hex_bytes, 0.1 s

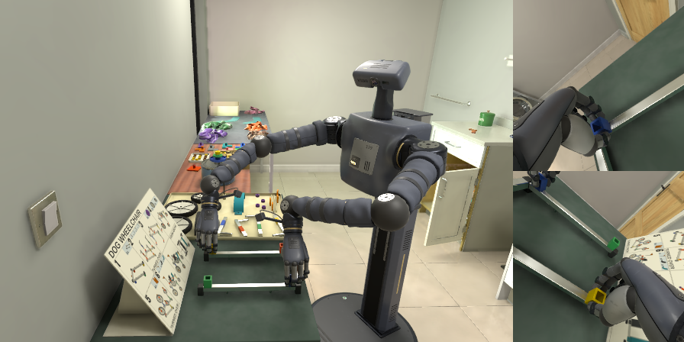R -145 668 1027, 0 100 -1, 4 -1 -100, 18, tips 15 30 124, 22 63 125, 4 63 126, -12 57 122, -28 58 109. L 106 669 858, 0 100 0, -3 0 100, 23, tips 15 -27 124, 21 -65 126, 4 -65 126, -12 -58 122, -28 -60 109. Base. Camera 1523, 0 35 94, 100 -1 0

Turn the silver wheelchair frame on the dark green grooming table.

800800800800800800F7C8008008008008008008008008008008008008008008007FF8017BC800800800AA27FF8307FF7FF7C87FF8007C98008007B78008007B7800800800800
